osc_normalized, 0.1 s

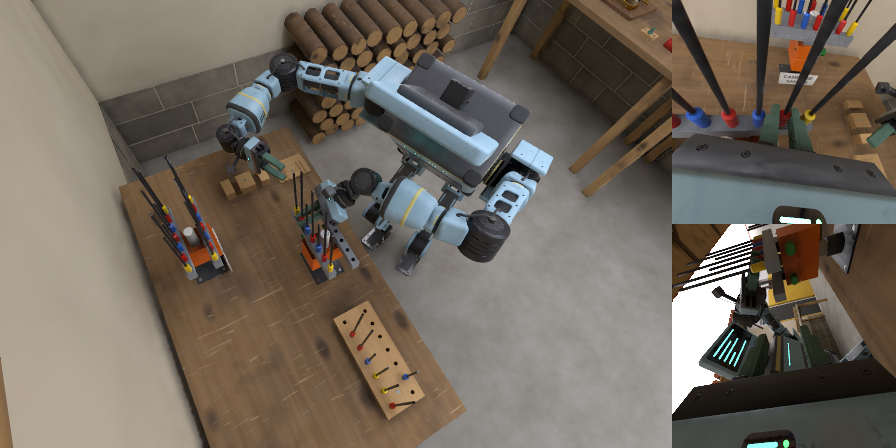R 492 -321 938, -7 100 0, 0 0 -100, 44. L 589 -149 975, 69 -46 -56, -56 -83 0, 13. Base. Camera 948 181 1876, -40 -25 -88, -63 78 7

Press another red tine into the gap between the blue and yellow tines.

[0.000, 0.000, 0.000, 0.000, 0.000, 0.000, 0.20, -0.002, 0.000, -0.002, 0.000, 0.000, 0.000, 1.00, 0.000, 0.000, 0.000]
